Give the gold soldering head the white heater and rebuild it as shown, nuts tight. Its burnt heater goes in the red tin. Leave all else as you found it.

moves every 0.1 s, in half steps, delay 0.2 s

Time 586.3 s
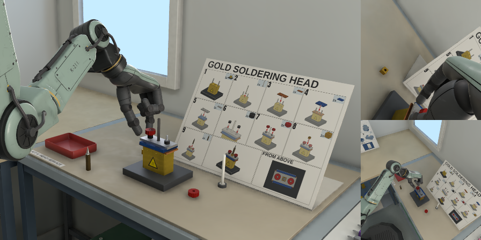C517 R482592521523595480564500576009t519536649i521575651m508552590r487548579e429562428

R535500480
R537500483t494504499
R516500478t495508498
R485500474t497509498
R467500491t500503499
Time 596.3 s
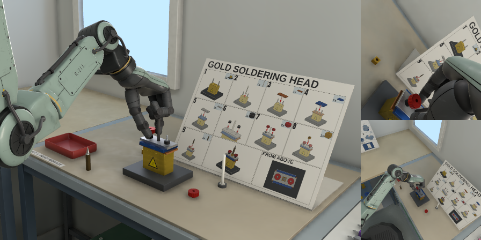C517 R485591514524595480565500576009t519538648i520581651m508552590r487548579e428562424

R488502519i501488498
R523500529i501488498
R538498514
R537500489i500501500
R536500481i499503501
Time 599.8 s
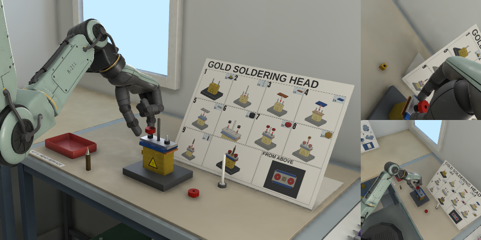C517 R479591517524595480564500576009t519537648i521577650m508552590r487548579e427562425

R539500490i500502501
R536500482
R533500483
R511500479t500509499
R482502475t501507499
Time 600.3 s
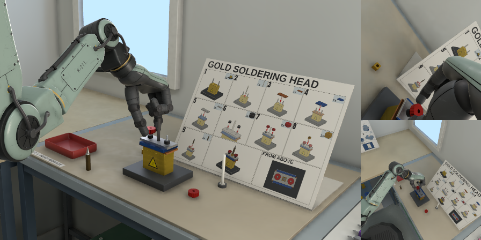C517 R488590517523595480565501576014t518531649i521576650m508552590r487548579e430562427

R467502491t501503500
R463500511t500498500i499501500
R459500515t500493500i499502499
R457502510t500493500i500499498
R480500516i500496498
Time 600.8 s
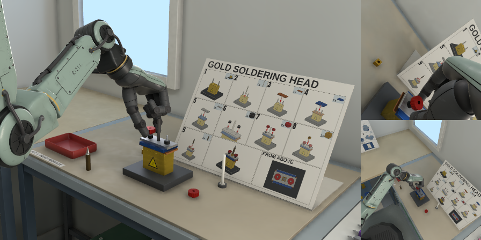C517 R483590516524595481565499576012t519537649i520584652m508552590r487548579e428562424

R506498526i500498499
R516498520503502503500t500499500
R516500503506504507500
R515496491508506508500
R514494488510508508500
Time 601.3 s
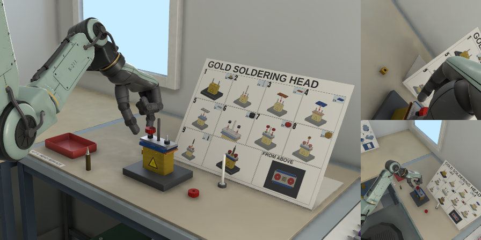C517 R481591520522596481565500576016t519531649i520581649m508552590r487548579e428562427

R514496486510508508500
R515498489510508508500
R515498491508506508500
R510498491506506507500t500501500
R505498493505502504500t500505500i500497501
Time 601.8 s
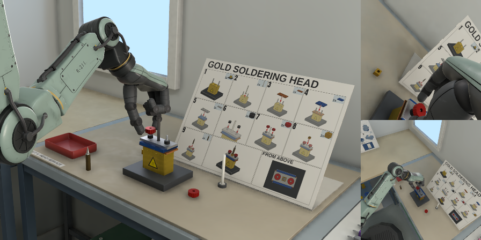C517 R485590518513598488571499571016t519531649i520581649m508552590r487548579e429562424

R501500498502498501500
R500500500500496500500t500504500i500496500
R500500500500494500500t500504500i501494500
R502500501500494500500t500499500i501494500
R502500501500492500500t501504499i501494499m500500499
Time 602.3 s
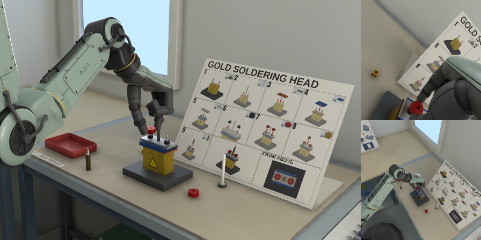C517 R485589517510599491570499571011t519535649i520578650m508552590r487548579e429562423

R500500500500484500500t501511497i501490497m500500496r500500497
R498500499500480500500t502517495i502487495r500500496
R498496499500482500500m500500496
R500494500500486500500t501517496i502485496m500500496r500500497
R500496500500492500500t501516496i502485496m500500496r500500497
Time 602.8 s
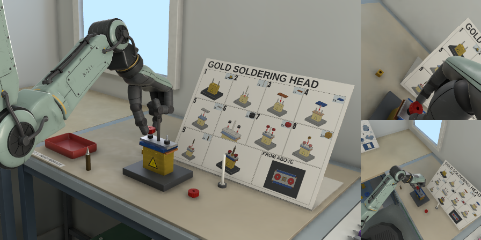C517 R485589517512599492560499580008t520536648i521575650m508552586r487548576e429563422

Rm500500496r500500497
Ri503484495m500500496r500501497
Rm500500496r500501497
hold
Rm500501497r500501497
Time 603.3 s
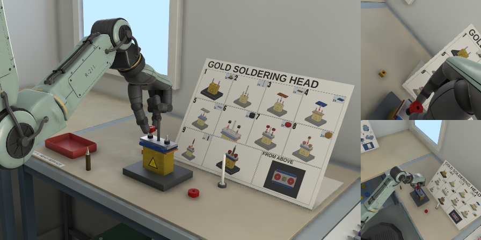C517 R485589517512599493556499583008t520537648i521576650m508553580r487549572e429563422

R500498500
R500486500
R497474501m500501499r500502499
R491480507
R480494516500502500500
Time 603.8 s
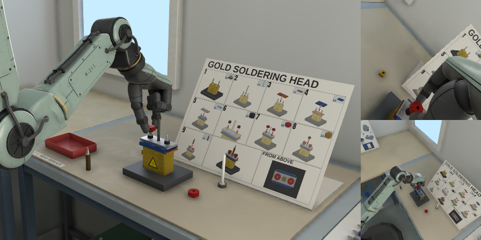C517 R485587517512599493556499583009t520537648i521576650m508554576r487550568e430562423

R464516528500506500500
R450534537500508500500
R443550543500508500500
R440562544500508500500
R444572540500506500500
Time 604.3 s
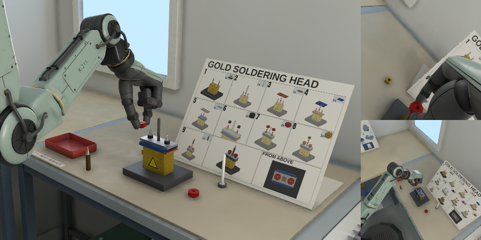C517 R476590524512599492560499580009t520537648i521576650m508554576r487552567e428562425

R454578533500506500500
R468578524
R480570516503502499500
R491552507
R497534501502500501500
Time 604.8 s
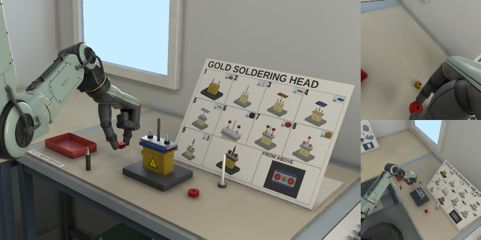C517 R464611533512599490564500577009t520537648i521576650m508554576r487552568e426562428

R501518498
hold
hold
Rt502512497i501488496
R500502500t500504499i500496499
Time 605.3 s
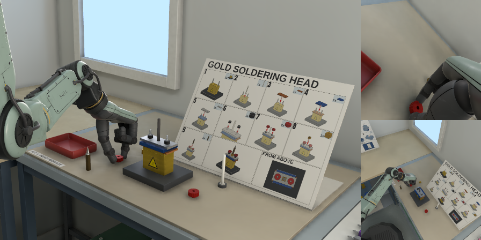C517 R463617534512599491564499576009t520537648i521576650m508554576r487552568e426562428

Rt500499500i500501500
hold
Rt500499500
Ri500501500
R500498500t500497500i500503500
R500494500t500498500m500500501r500500501
R500482500t500496500i500505500m500499503r500499502
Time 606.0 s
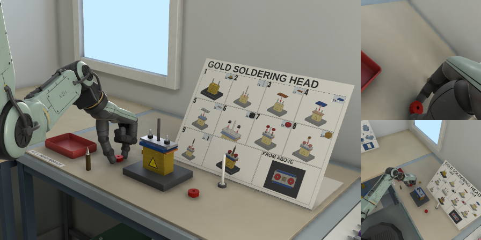C517 R463617534512599491564499576012t520535649i521578650m508554576r487552568e426562428

R500468500t500493500i499506500m500498508r500497506
R502452501t500491500i499508500m500498509r500497508
R500446500t500489500i499509499m500499508r500498508
R500452500t500489500i499510499m500500505r500499505
R500466500t500489500i499511500m500501503r500500503
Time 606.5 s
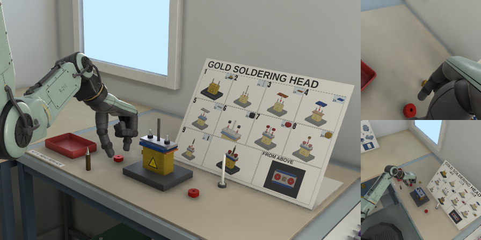C517 R463609534512599492564499576025t519525649i520587650m508552585r487549575e426562428

R500482500t500489500i500511500m500501502
Rt500489500i500511500r500500501
R500500500t500489500i500510500m500500501
Rt500489500i500510500
Rt500489500i500510500
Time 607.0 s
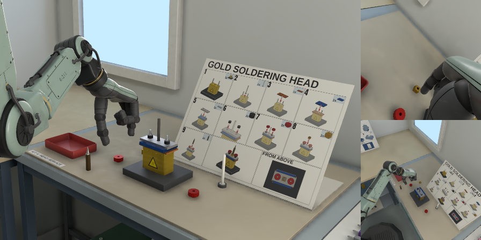C517 R463602534512599492564499576052t519508649i519605650m508553589r487548579e426562429

Rt500491500i500508500
Rt500494500i502506500m499500508
Rt500495500i506506500m498506530
Rt500495499i508506499m499535552
Rt500495498i508505499m501564548
